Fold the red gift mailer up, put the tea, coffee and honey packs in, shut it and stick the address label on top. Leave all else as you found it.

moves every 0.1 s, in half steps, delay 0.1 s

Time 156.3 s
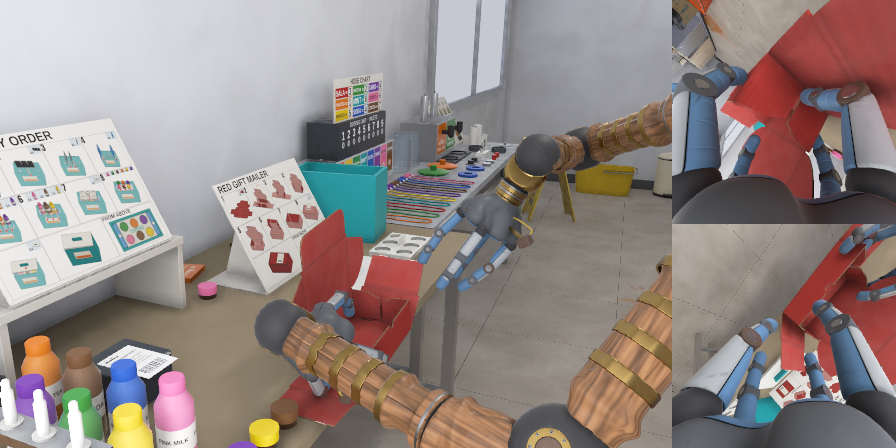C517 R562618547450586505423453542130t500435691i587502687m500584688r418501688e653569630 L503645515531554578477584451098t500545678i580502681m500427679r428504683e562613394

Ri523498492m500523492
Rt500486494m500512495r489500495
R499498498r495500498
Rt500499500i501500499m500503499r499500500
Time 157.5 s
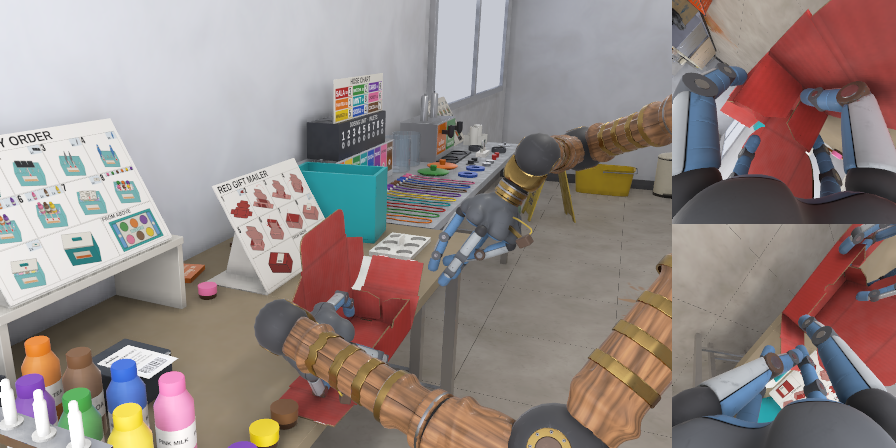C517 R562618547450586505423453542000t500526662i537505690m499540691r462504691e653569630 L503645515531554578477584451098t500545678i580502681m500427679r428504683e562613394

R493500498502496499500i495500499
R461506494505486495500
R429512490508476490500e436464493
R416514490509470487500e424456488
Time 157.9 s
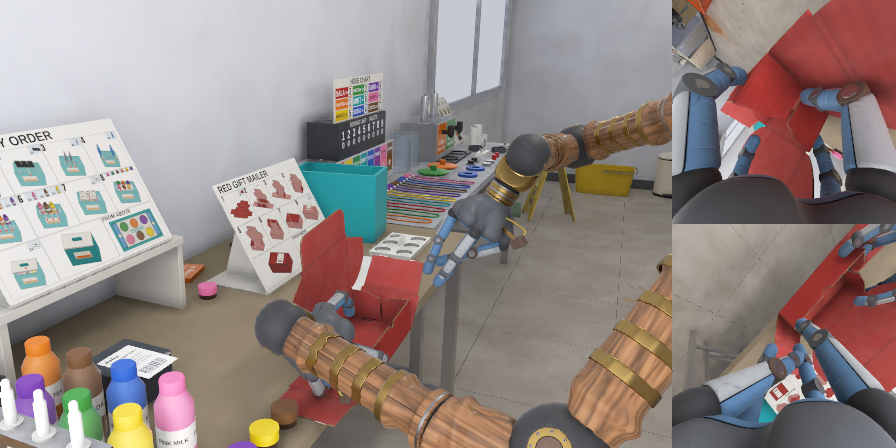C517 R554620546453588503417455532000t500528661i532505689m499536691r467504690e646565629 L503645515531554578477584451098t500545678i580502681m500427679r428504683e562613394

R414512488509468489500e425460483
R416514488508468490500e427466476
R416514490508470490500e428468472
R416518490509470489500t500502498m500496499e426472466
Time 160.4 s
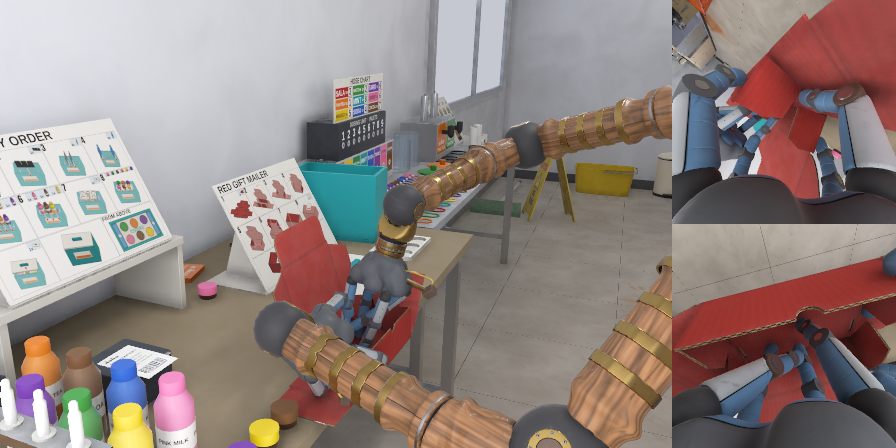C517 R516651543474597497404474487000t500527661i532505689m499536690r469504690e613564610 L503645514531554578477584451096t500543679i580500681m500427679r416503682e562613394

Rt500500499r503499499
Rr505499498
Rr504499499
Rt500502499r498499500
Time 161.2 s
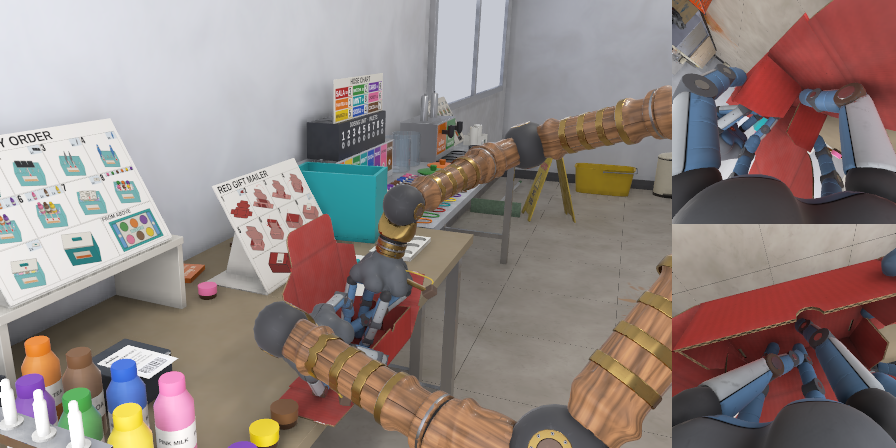C517 R516650543474597496404474487000t500527661i532505689m499535690r469503689e614562612 L502645514531554578477584451096t500543679i580500681m500427679r419503683e562613394

R532402504497504513500t500500499i499500500r499501500e531462539 Lt500504499
R549408503497508518500t500501499i501500500r502501500 Lt500505499
R560434508494518516500t500502499 Lt500507499r503501501
R565460511490528515500i500500499 Lt500509500r504500500
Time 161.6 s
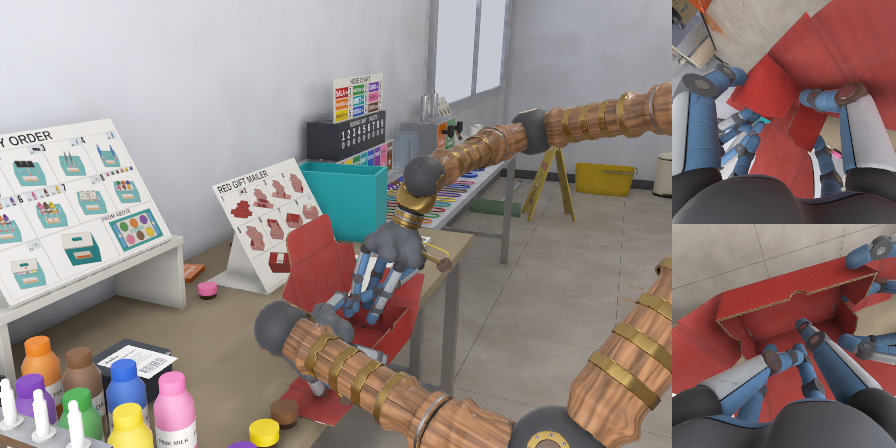C517 R524631543464593496407464492000t500526661i533506690m499535690r467504690e624557621 L503645515531554578477584451096t500543678i580501681m500427679r419503684e562613394

R564480514489532513500i499500499 Lt500509501r505500500
R562492514489534511500t500500499e566538521
R562496514489534511500t500501499e567540517
R562496514489534511500t500504497e568544513
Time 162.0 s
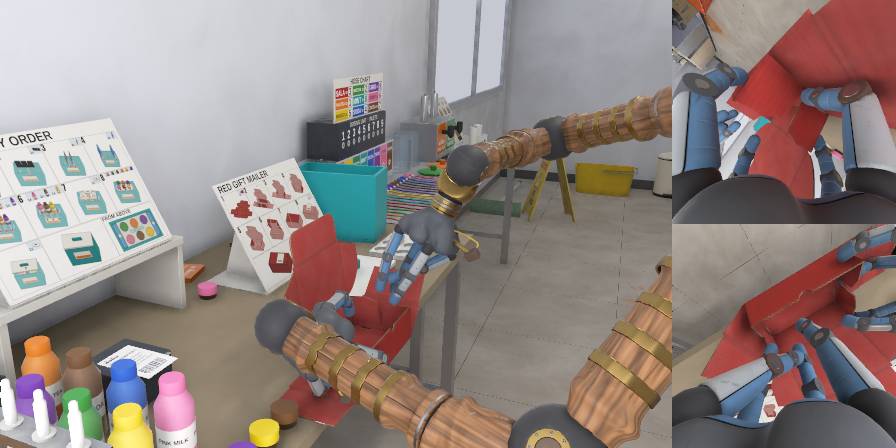C517 R537626547454589499413455518000t500527661i532506689m499535690r468504690e640565627 L503645515531554578477584451098t500546678i580502681m500427679r421504683e562613394

R562496514489534511500t500503497e566548505
R560496515489534511500t500500499e569548504
R555502518486532510500t500501498m500498499
R546508523482528511500
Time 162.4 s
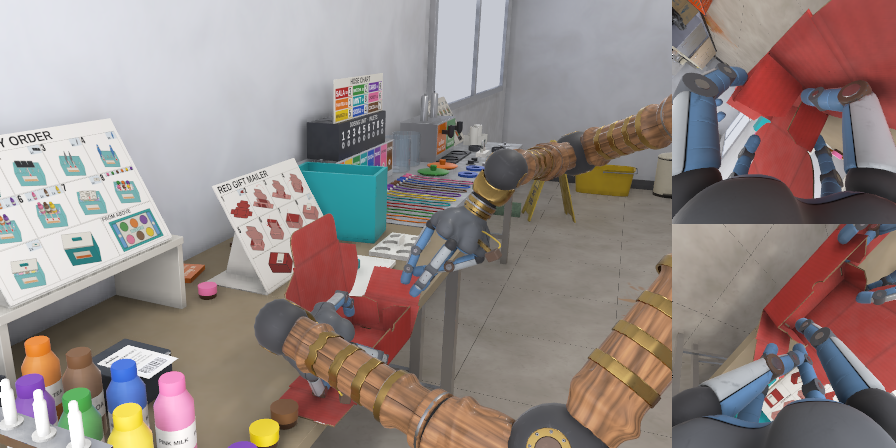C517 R550625550446584503425450543000t500527661i532506689m499536690r468504690e656576628 L503645515531554578477584451099t500546678i580502681m500427679r421504683e562613394

R538518527478526512500t500503498
R531522531475524513500
R527522532473522514500m500494499e617548482
R530522533473522514500t500501499e616540476
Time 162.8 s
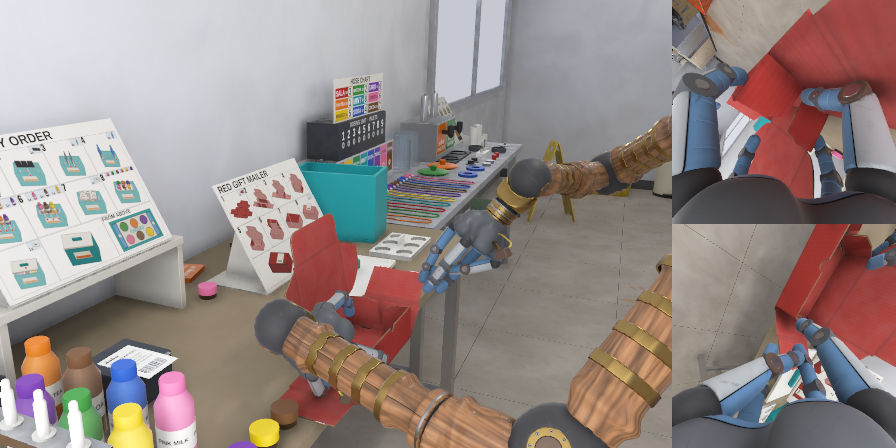C517 R558629557439579500440454565000t500528660i532506689m499536690r468504690e681588625 L503645515531554578477584451098t500546678i580502681m500427679r421504683e562613394

R530524533475522515500
R529524531475522515500m500498500
R529522529473522514500t500500499
R529522531473522514500m500499500
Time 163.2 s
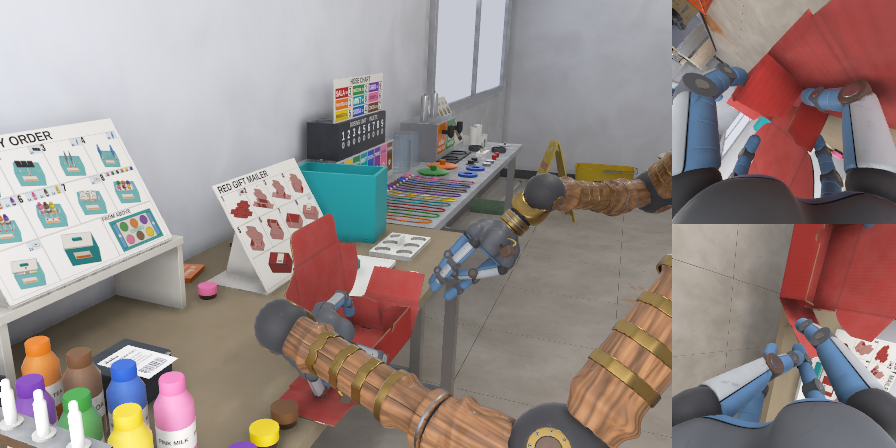C517 R564634564430572496457463582000t500528660i532506689m499535690r468504690e706596616 L503645515531554578477584451099t500546678i580502681m500427679r421504683e562613394

R529524531475522513500t500498501
R525524532475522513500t500501499m500497499e580502466
R517524533473520516500e559480488
R503522534474518518500e540476502
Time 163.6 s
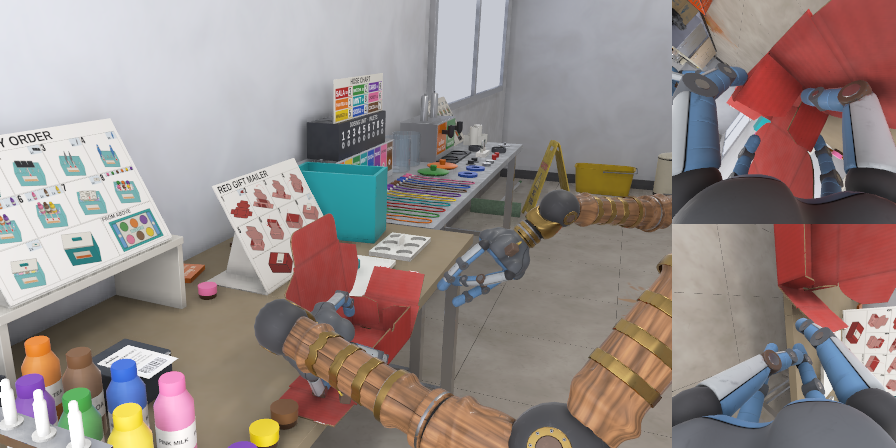C517 R569639571422563495475477594000t500526661i532506689m499535690r468504690e724598608 L503645515531554578476584451099t500546678i580502681m500427679r421504683e562613394

R478520533478514518500t500502499e507484511
R458516528482510517500e485502506
R462510519487504514500t500502499
R476504511494502510500t500501499
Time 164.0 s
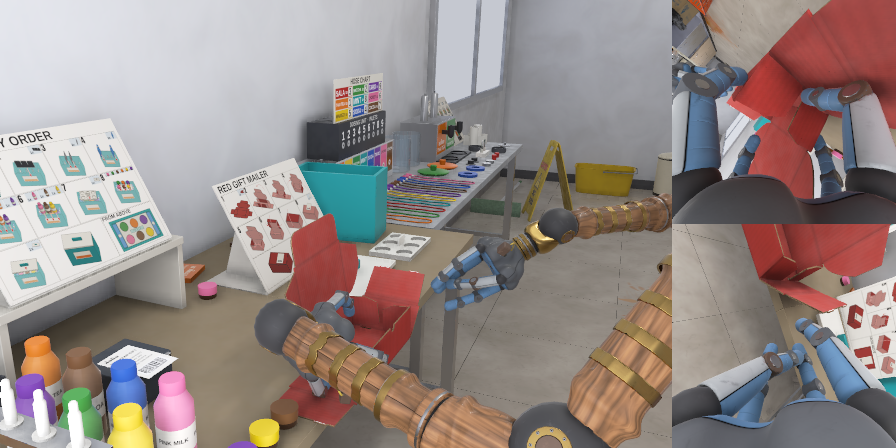C517 R563643578414551493486491599000t500527661i532506689m499535690r468504690e723597609 L503645515531554578477584451099t500546678i580502681m500427679r421504683e562613394

R489500505497502505500t500501499
Rt500502499m500498500
Rt500501499
R501500498t500503498
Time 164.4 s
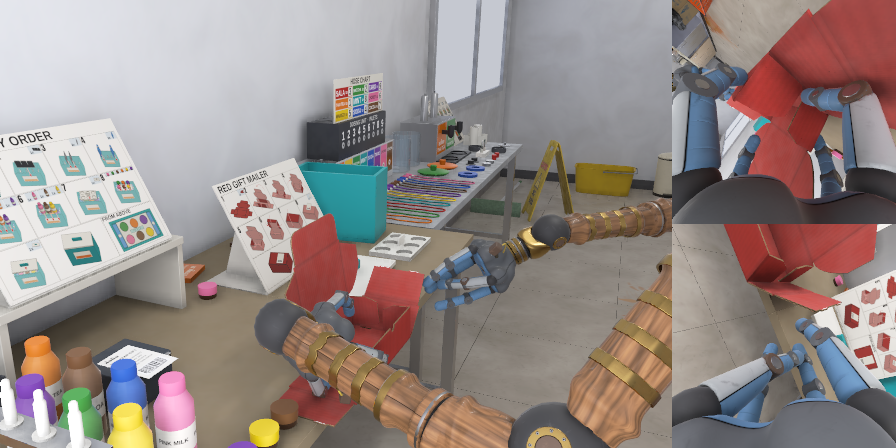C517 R561643579413548493488493599000t500528661i532506689m499536690r468504690e723598608 L503645515531554578477584451099t500546678i580502681m500427679r421504683e562613394

Rt500499500
Rt500500499
R485492498t500501498
R463484500502500499500t500500499
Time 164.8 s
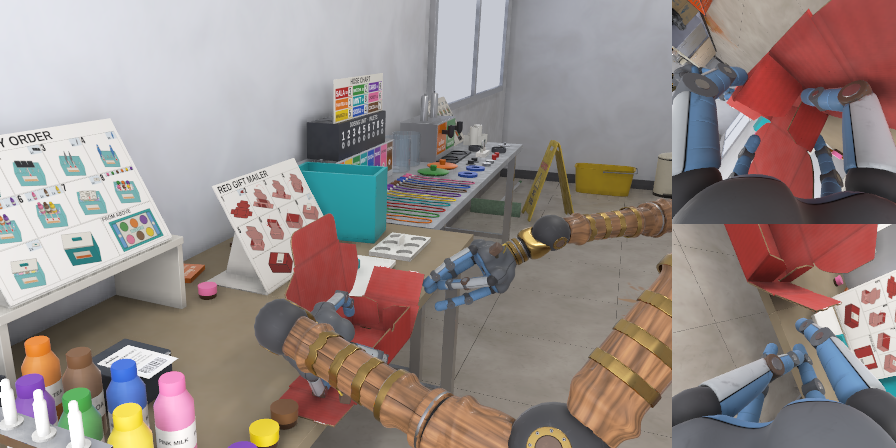C517 R561643579413548493488492599000t500527661i532506689m499536690r468504690e722599608 L503645515531554578477584451099t500546678i580502681m500427679r421504683e562613394

R454476490504498499500t500501499
R459468472505498496500t500502499m500497499
R466462460509500495500m500496499
R467462457509500495500e442522501
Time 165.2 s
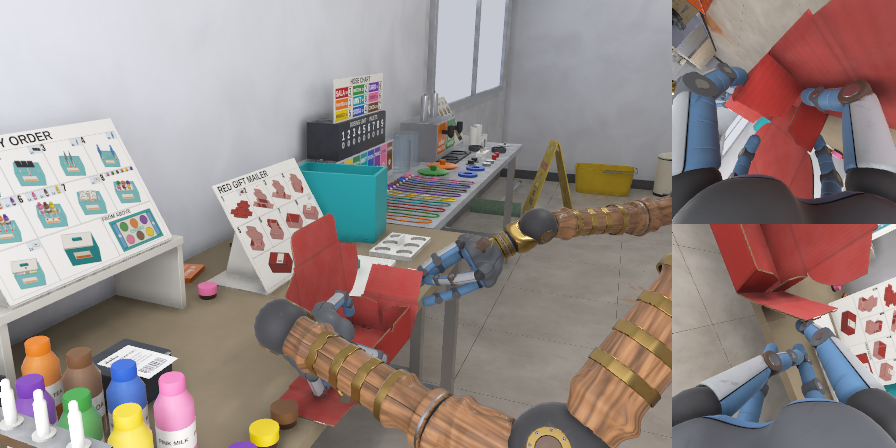C517 R551638576414550493486490599000t500527661i532506689m499535690r468504690e711602610 L503645515531554578477584451098t500546678i580502681m500427679r421504683e562613394

R466468453509500495500m500498500e435518503
R464478452511498495500i498500500e429520499
R463484448509498493500t500502498e424522494
R463490448508498492500i499499500m500496499
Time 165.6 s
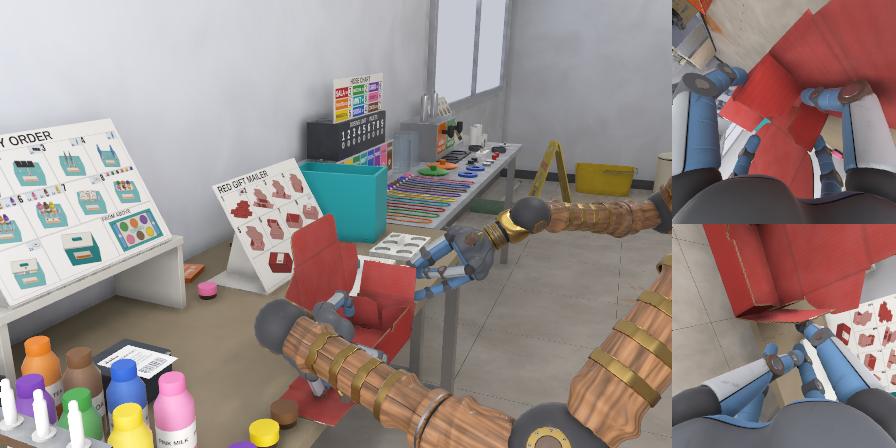C517 R544632566416554496485483597000t500527661i531506689m499537691r468504690e696606610 L503645515531554578477584451099t500546678i580502681m500427679r421504683e562613394

R465500456508496490500i501499500
R470510465505494486500t500501499i502499501
R477514477503496487500
R486512485504498491500i503498501m500497499
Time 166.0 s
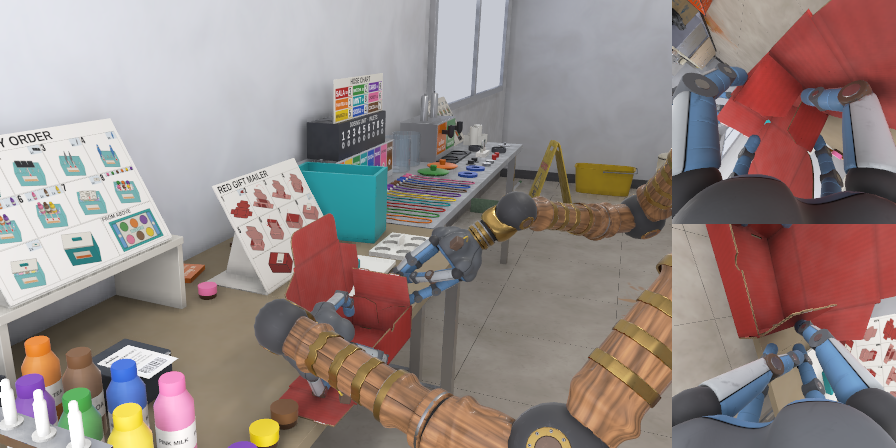C517 R537633558421562496480481596000t500527661i530507689m499536690r468504690e681606610 L503645515531554578477584451098t500546678i580502681m500427679r421504683e562613394

R493506491503498495500t500500499i503497501
R497502497i501496500m500498499
Ri504496501
Rt500506494i504496501m500501500
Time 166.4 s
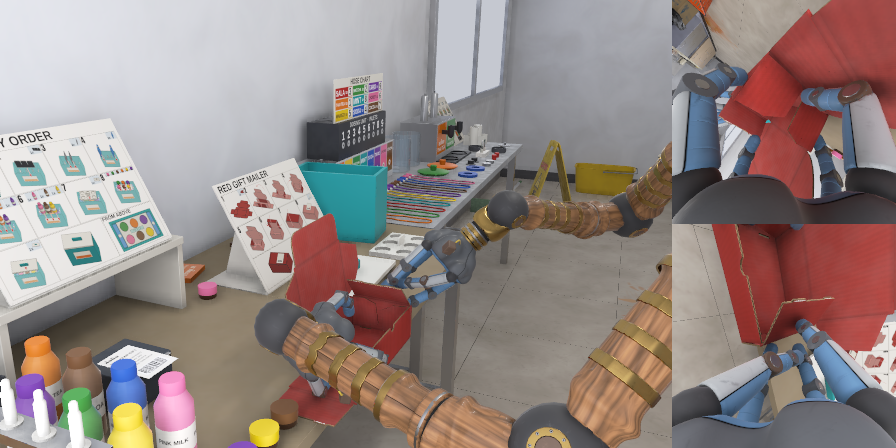C517 R536634557423564496479480596000t500527661i531507690m499535690r468504690e678606611 L503645515531554578477584451099t500546678i580502681m500427679r421504683e562613394

Rt500503497i503496501m500502501 Lt500499501r496497498
Rt500503498i503496501m500498500 Lt500497502r494492497
Rt500497504i502496500m500495500 Lt500496503r494489497
Ri501495500m500498500 Lt500498503r496496497
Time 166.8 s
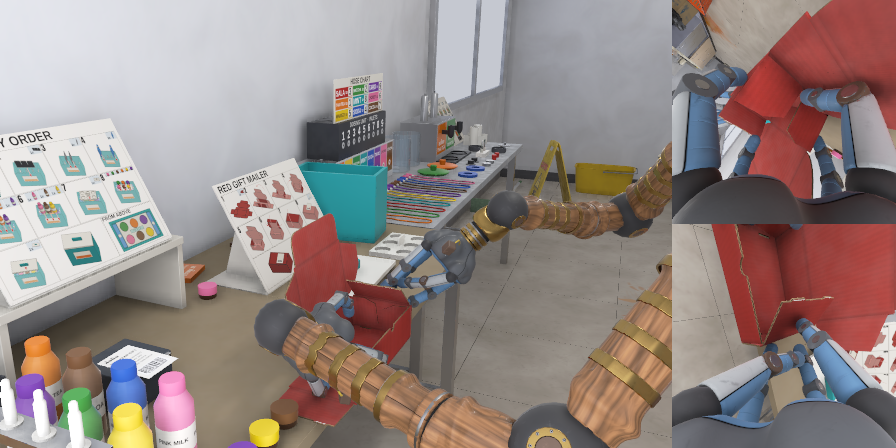C517 R535634557423564496479480596000t500529659i533506690m499537690r468504690e678606611 L502645515531555578477584451096t500543679i580500681m500427679r417499681e562613394

Rt500501499m500496499 Lt500501502r502502498
Ri502495500 Lt500506500r505506499
Rt500503497m500495499 Lt500510498r508505499
Rt500502499i502495500m500497500
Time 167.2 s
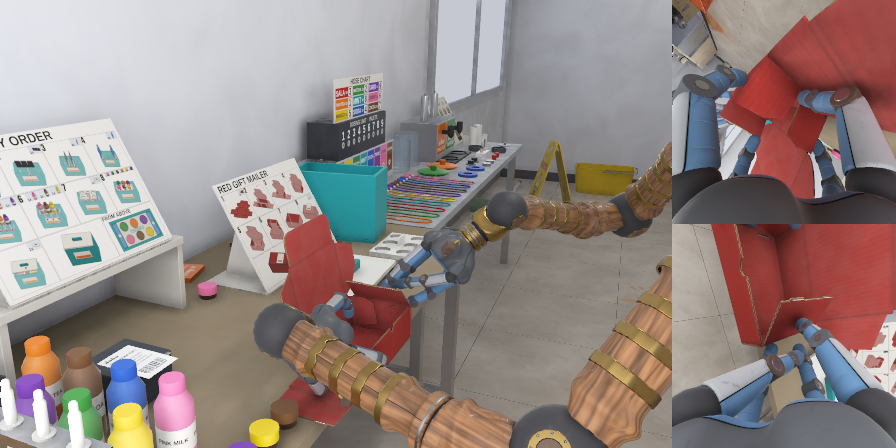C517 R535634557423564496479480596000t500528660i533506690m499536690r468504690e678606611 L503645515531553579477585452095t500542680i579500681m500427679r416499679e562613394

Rt500501499i501495500 Lt500504498r510501500
Rt500502498i500495500m500496499 Lt500503499r513500500
Rt500500499 Lt500503500r515500500
Rt500502498i501496501 Lt500504502r513500500
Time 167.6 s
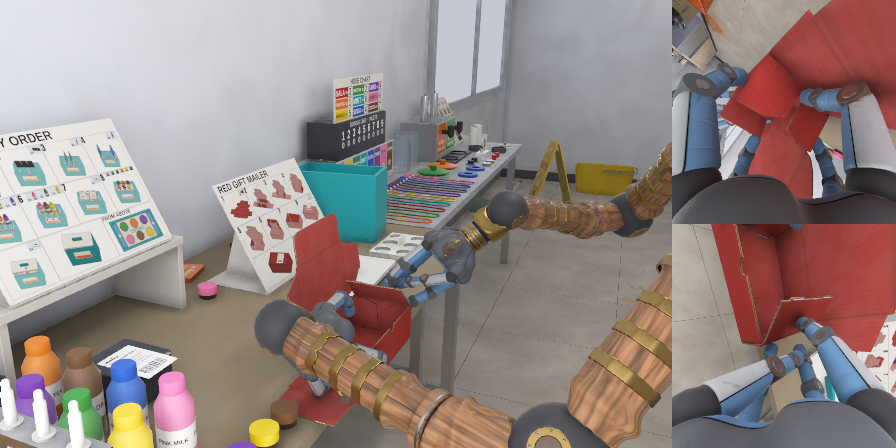C517 R536634557423564496479480596000t500528661i534505689m499537691r468504690e678606611 L503645515531554578477584451096t500544677i579502681m500427679r424500679e562613394

Rt500501499 Lt500505503r509500500
Rt500500499i498496500 Lt500504503r502501500
Ri499496500
R497500497503496489500i499496500e466476520
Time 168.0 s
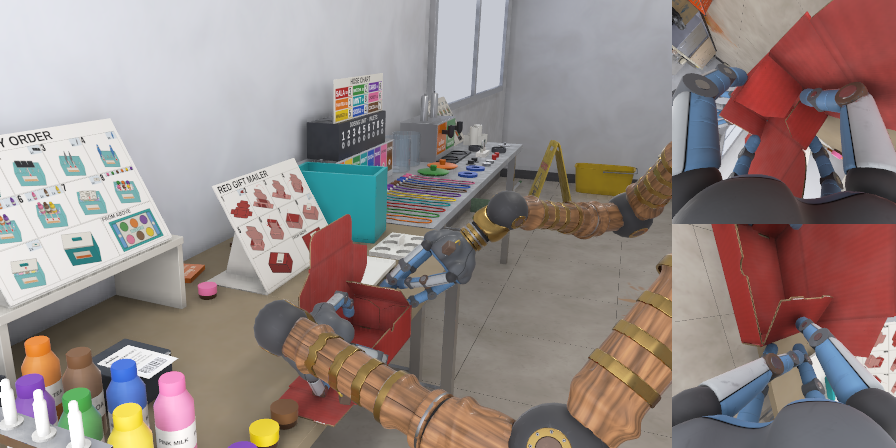C517 R535634557423564496479480596000t500527661i533505690m499536690r468504690e678606611 L503645515531554578477584451096t500544679i579501681m500427679r428499679e562613394

R492500494508492475500i499496500
R490504492507490465500t500502499 Lt500502499r490502500
R492506492506490463500i499498499e399436532 Lt500503498r485502499
R493510496507486465500i498499499 Lt500504498r487501499
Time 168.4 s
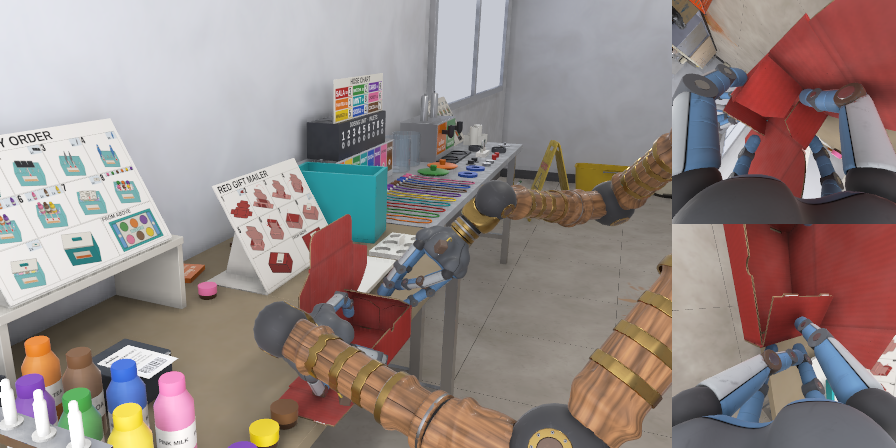C517 R534635556437577495470481594000t500527661i533503690m499535690r468504690e661595618 L503645515531554578477584451096t500543679i579500681m500427679r424500679e562613394

R496516499507482467500t500501499 Lt500506499r499500500
R497518505510476475500i496500499 Lt500509501r506499500
R498520509514470484500i496500499 Lt500510503
R499526511516470489500
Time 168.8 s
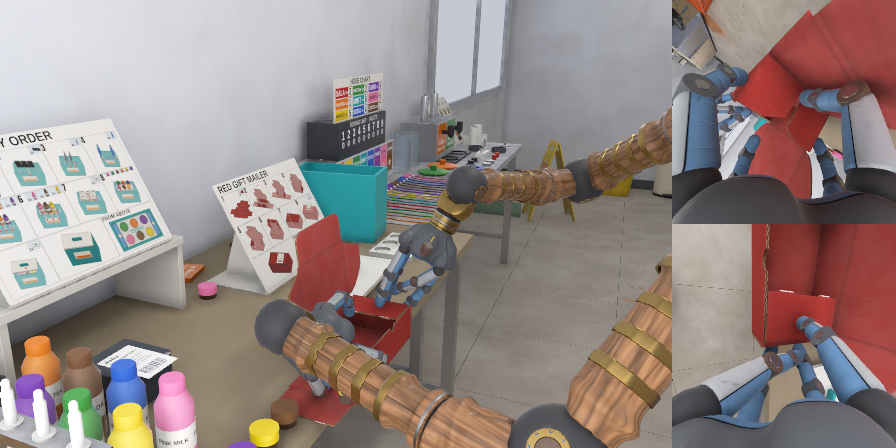C517 R534638556454588493453482586000t500527661i536506690m499535690r468504690e650584622 L503645515531554578476584451098t500545677i579501681m500427679r420501679e562613394

R495530512514472492500i495497499e474466509
R496516507511478495500i495497499
R499510504507486496500i494497499
R501508502505492496500
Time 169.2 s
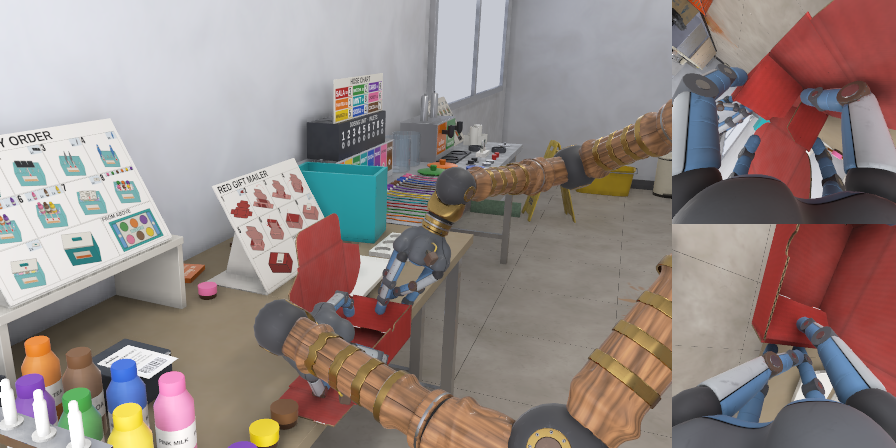C517 R533642558459591493437477574000t500527661i534506690m499535690r468504690e647578623 L503645515531554578477584451098t500545678i579501681m500427679r421500679e562613394

Ri493497499
R502504501
Rm501497499
Ri494497499
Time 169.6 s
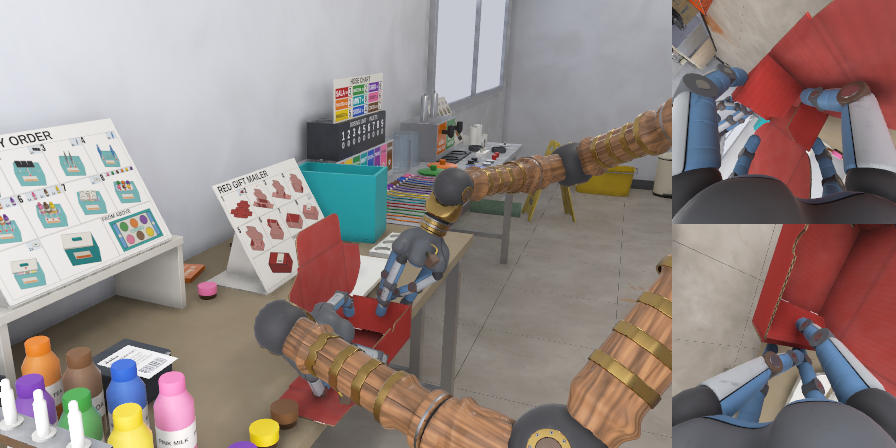C517 R533642558460591493435477572000t500527661i533505690m499535690r468504690e646578624 L503645515531554578477584451098t500545678i579501682m500427679r421500679e562613394

Rm500498499 Lt500500501r502500500
Lt500499501r508500501
Lt500498502r512500501
Ri495498499m500502501 Lt500500502r514501500
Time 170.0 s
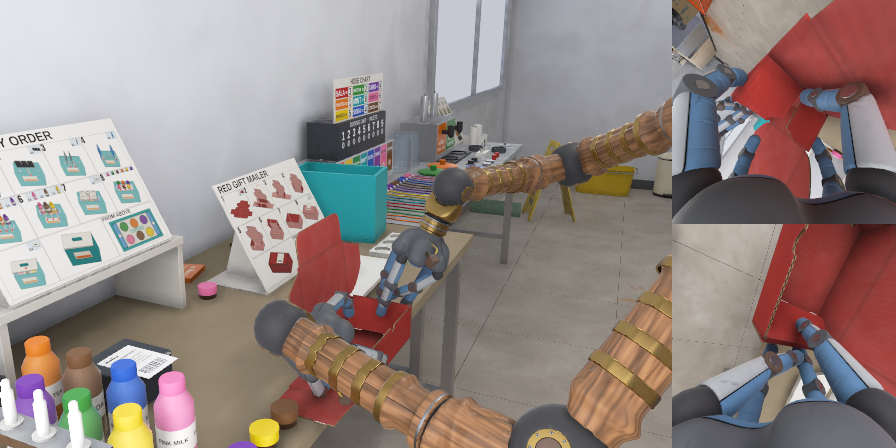C517 R533642558460591493435477572000t500527660i532505690m499535689r468504690e646578624 L502645514531554578477584451096t500543679i580500682m500427679r423499679e562613394

Ri496498499 Lt500502501r514502499
Rt500501499 Lt500504500r510503499
Rt500502499i497498499m500497500 Lt500507499r504503499
Ri496498499m500496499
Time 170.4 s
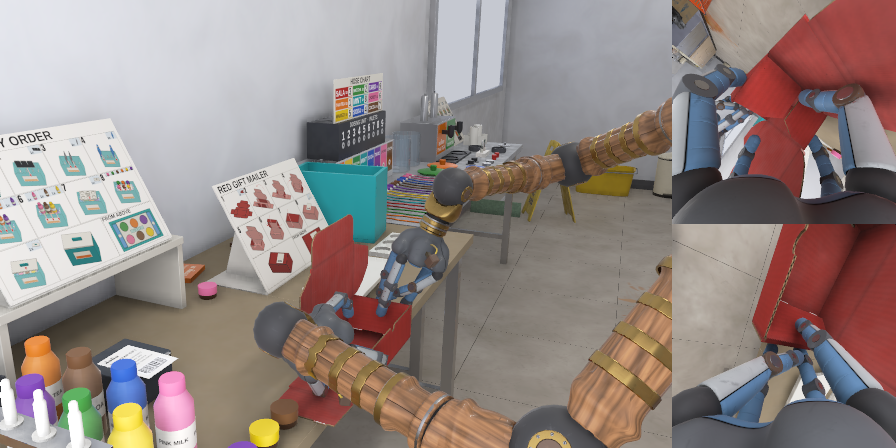C517 R533642558460591493435477572000t500527660i532505690m499538691r468504690e646578624 L502645515531554578477584451095t500543679i580500681m500427679r430500679e562613394

Rt500501499i495498499m500495499
Rt500502498m500494499 Lt500501501r492498500
Rt500502498m500496499 Lt500501501r489496500
Rt500501499i496498499m501495499 Lr487495500
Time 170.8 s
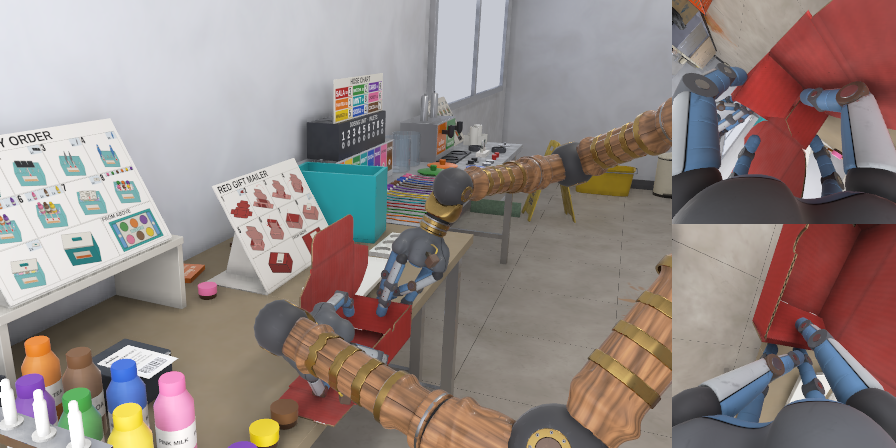C517 R533642558460591493435477572000t500528660i532505690m498537691r468504690e646578624 L503645515531554578477584451097t500544679i580501681m500427679r426501679e562613394

Rt500502499i497498499m501494499 Lt500503501r493497500
Rm501494499 Lt500504501r502501500
R501506502505492505500t500502498m501493498 Lt500506501r507503500
R497512505511482511500t500499500
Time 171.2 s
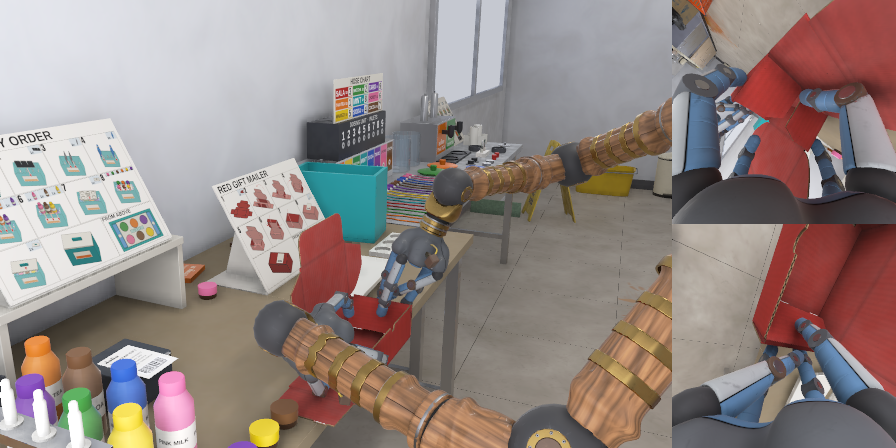C517 R533642558460591493434476572000t500528661i532505690m498536691r468504690e646578624 L503645515531554578477584451096t500543679i580500681m500427679r419498679e562613394

R496516509517474516500t500501498i497499499m502492498
R495518512519472516500t500501499e511488509 Lt500501500r505501500
R492520510520470513500t500500499i497501499m502493498 Lt500502500r509501500
R493520512522470511500m503494498 Lr512501500
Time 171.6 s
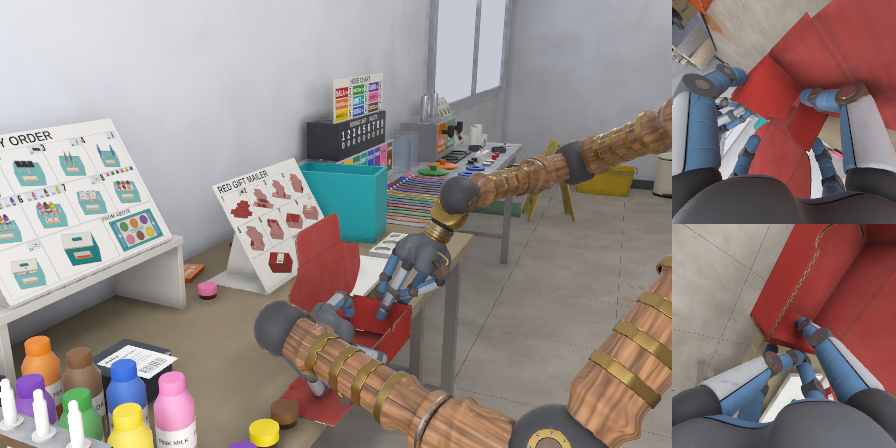C517 R532645560451587496426461554000t500527661i532503689m498533690r468504690e649575626 L503645515531554578477584451097t500544679i580501681m500427679r422500679e562613394

R495516512522470506500t500499500 Lt500503500r514502500
R495512512521470502500t500501499i495501499m504493498 Lt500504500r514502500
R494508510521472500500m504493498e477462508 Lt500505501r515502500
R498504509519474501500e477458508
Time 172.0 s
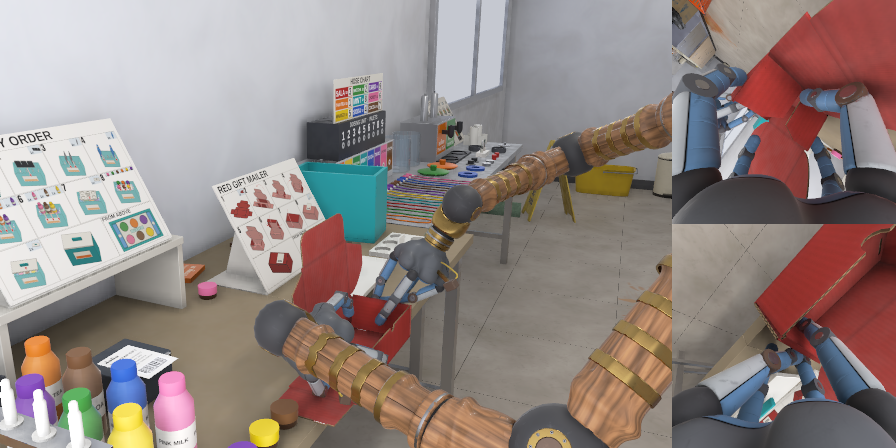C517 R530648563449586498418451530000t500526661i534506690m498530688r468504690e647569628 L503645515531554578477584451097t500544678i580501681m500427679r428500679e562613394

R500500506515480500500i493500498m505494498e483468507 Lt500501501r494500500
R499500504510486499500t500501499i492499498 Lr491500499
R501500502506492498500i491498498m505495498 Lr489500499
Rt500500499i490497498m506496499 Lt500503501
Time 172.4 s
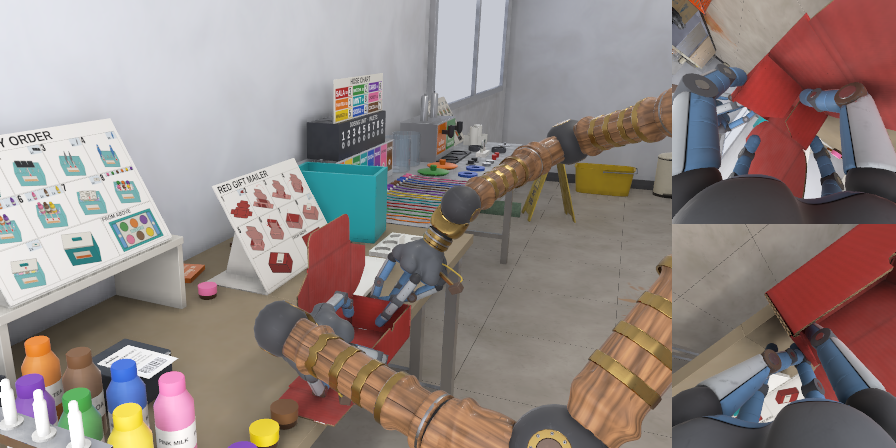C517 R530648564449586500415449514000t500526661i535507690m497530688r468504690e644564629 L502645515531554578477584451096t500543679i580500682m500427679r422500679e562613394

Rm506497499 Lt500505500r500499500
Ri489496497m507498499 Lt500506500r505500500
Rt500501499i488496497 Lt500502500r502500501
Rt500500499i488495497m507499500 Lt500502500r513500501
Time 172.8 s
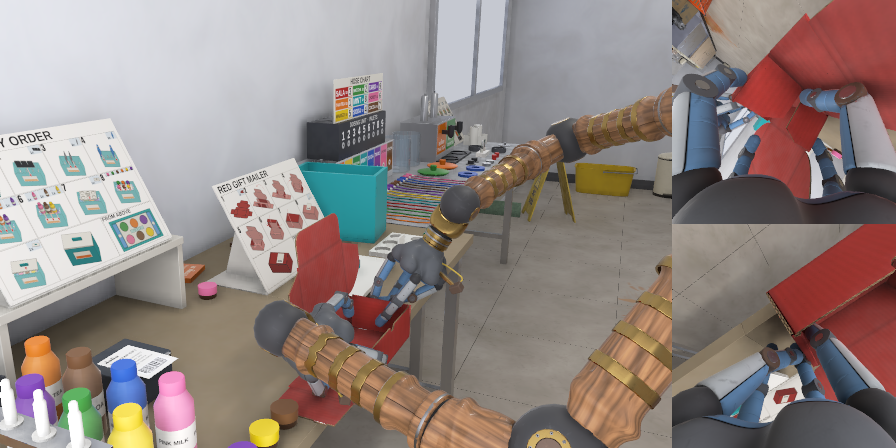C517 R530648564449586500415449514000t500525661i535508690m497530688r468504690e644564629 L503645515531554578476584451097t500544679i579501681m500427679r421500678e562613394

Rt500501499i487495497m508500500 Lt500502501r515500500
Rt500500499i486494497 Lt500504501r516501499
Rt500501499 Lr516502499
Ri485493496m509500500 Lt500505501r516502498
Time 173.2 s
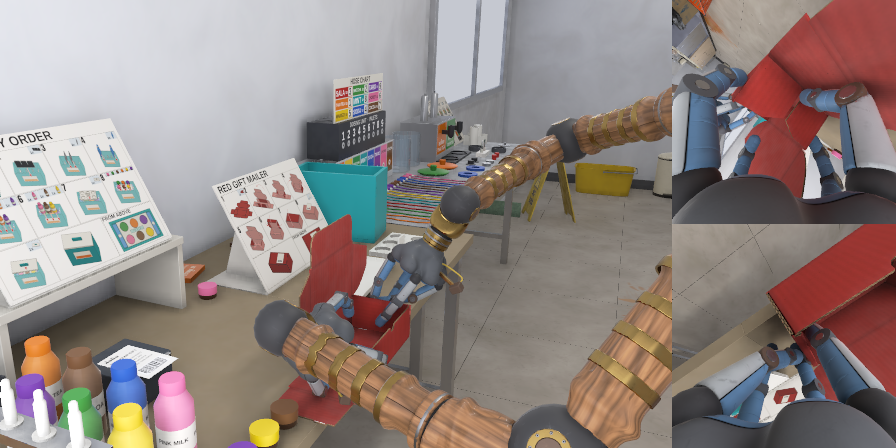C517 R530648564449586500415449514000t500525660i535507690m497530688r468504690e644564629 L503645515531554578477584451096t500544679i579500681m500427679r429499679e562613394

Lt500506501r516503498
Ri485493496m509499500
Ri484493496m510498499
Ri484493496m510496499
